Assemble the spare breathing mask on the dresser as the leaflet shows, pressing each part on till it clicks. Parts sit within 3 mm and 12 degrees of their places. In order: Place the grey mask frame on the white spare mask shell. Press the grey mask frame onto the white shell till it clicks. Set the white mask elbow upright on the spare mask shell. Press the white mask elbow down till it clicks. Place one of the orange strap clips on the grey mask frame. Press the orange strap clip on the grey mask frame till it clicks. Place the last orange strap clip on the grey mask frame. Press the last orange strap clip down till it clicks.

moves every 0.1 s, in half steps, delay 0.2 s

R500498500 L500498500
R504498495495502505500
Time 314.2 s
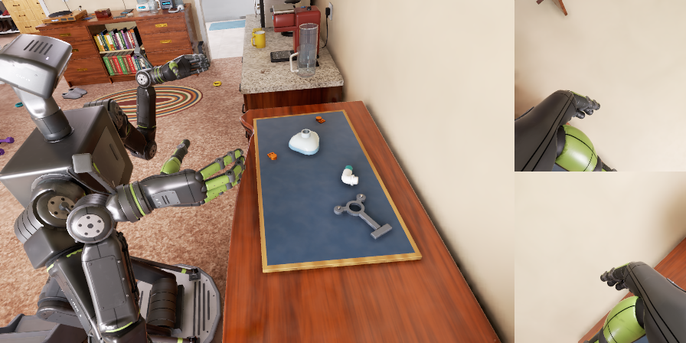C540 R475581360545497589589498454096t515488623i521606624m504606625r487607622l472604602e427654299 L440596505565490425428521434096t515512623i521394624m504394625r487393622l472396602e369678505

R510498488485504510500
R516496482468506516500
R521496477451510526500
R522496473444514530500e502364449
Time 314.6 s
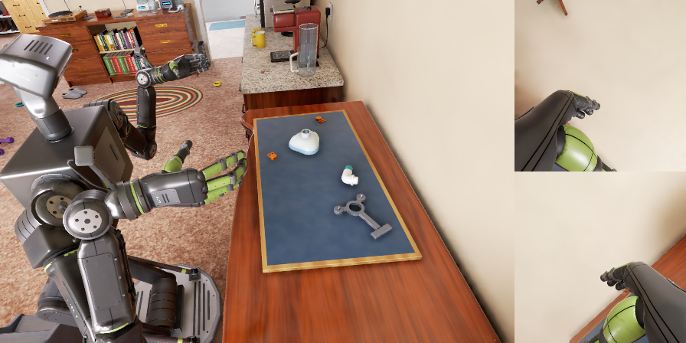C540 R477581358547506588588498453096t515488623i521606624m504606625r487607622l472604602e427650296 L440596505565490425428521434096t515512623i521394624m504394625r487393622l472396602e369678505

R519498476444516528500e525390484
R518502482447516527500e546414515
R523506486442520527500e545408523
R526510482440524527500e531404521 Le498498499
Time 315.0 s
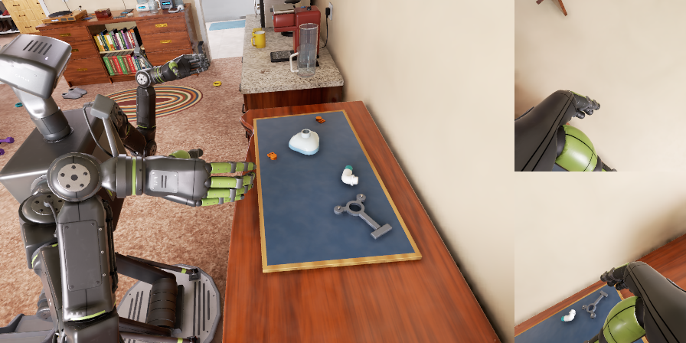C540 R481583353549549572584496446096t515488623i521606624m504606625r487607622l472604602e429625287 L440596504565490425428521434096t515512623i521394624m504394625r487393622l472396602e369678505

R530518475449528525500e515424513
R533530470459528522500e500434508
R536542467464530519500e486440498
R539552465466534517500e485440500
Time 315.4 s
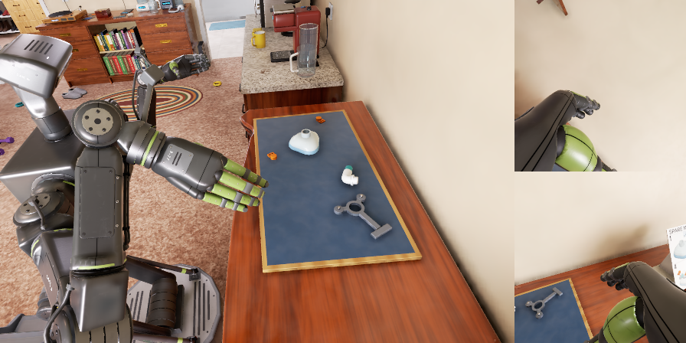C540 R488588347546581537574488434096t515488623i521606624m504606625r487607622l472604602e436607291 L440596505565490425428521434096t515512623i521394624m504394625r487393622l472396602e369678505

R536558469467534515500e492444508
R527548478470526510500e497452512
R516534488477516508500e499462512
R506516493488508505500e500478508
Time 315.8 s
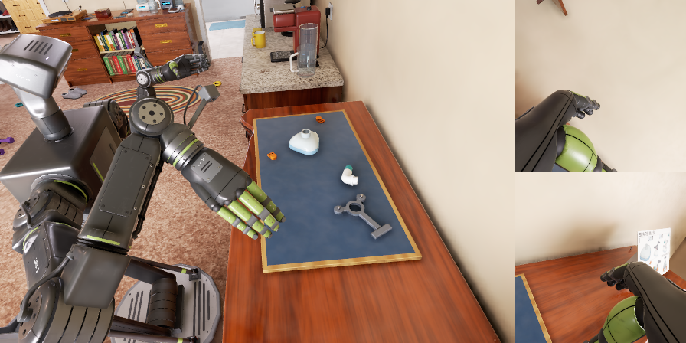C540 R495599339541591505560477423096t515488623i521606624m504606625r487607622l472604602e433594292 L440596505565490425428521434096t515512623i521394624m504394625r487393622l472396602e369678505

R499506498
hold
hold
hold
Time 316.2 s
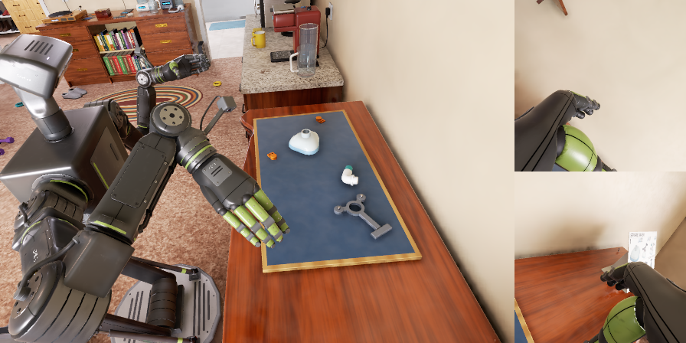C540 R497602338538592495556473422096t515488623i521606624m504606625r487607622l472604602e433589293 L440596505565490425428521434096t515512623i521394624m504394625r487393622l472396602e369678505

hold
hold
R498498499
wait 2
R487496486501508498500e485484494
R475494470502518499500e468466489
R456490448506532500500e445448482
R446488435510540501500e432442483
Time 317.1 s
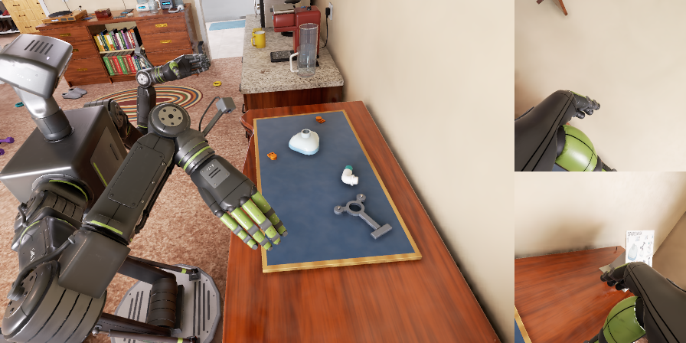C540 R495602336539592494553473420096t515488623i521606624m504606625r487607622l472604602e432588293 L441596505565490425428521434096t515512623i521394624m504394625r487393622l472396602e369678505

R452488443508536500500e439452487 L496498499
R467494462506524500500e458468494
R485496481502512501500e480484498
hold
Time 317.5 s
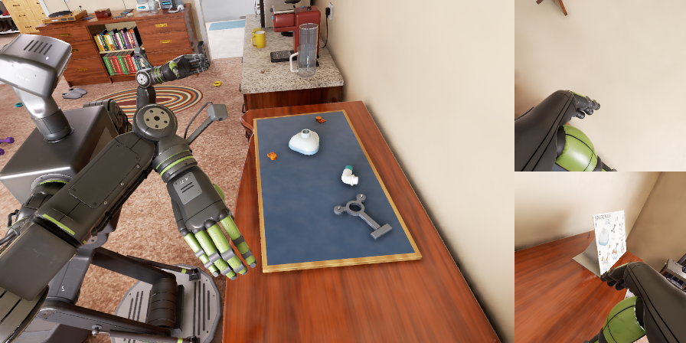C540 R487601325537592490533477408096t515488623i521606624m504606625r487607622l472604602e420577290 L440596505565490425428521434096t515512623i521394624m504394625r487393622l472396602e369678505

R500500500
R500500500
B501500499
B509496495
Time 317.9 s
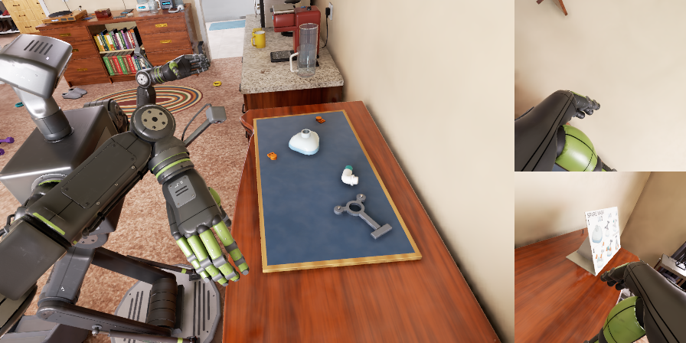C540 R485600322536593489528478407096t515488623i521606624m504606625r487607622l472604602e417575289 L440596505565490425428521434096t515512623i521394624m504394625r487393622l472396602e369678505

B522490488
B536483481
B544480477
B544479477
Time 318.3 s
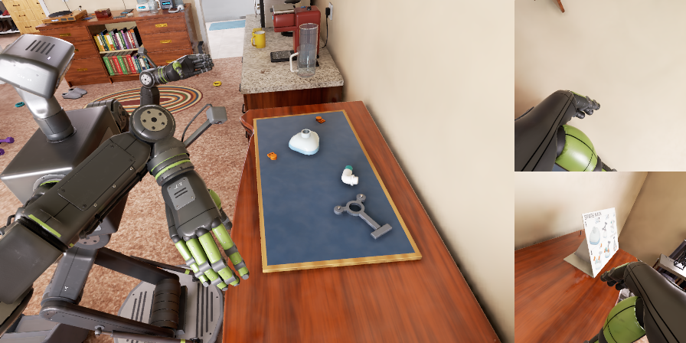C540 R487599319537592488526478406096t515488623i521606624m504606625r487607622l472604602e420575287 L446596502564489424426521436096t515512623i521394624m504394625r487393622l472396602e374678504

B537483481
B524489487
hold
hold
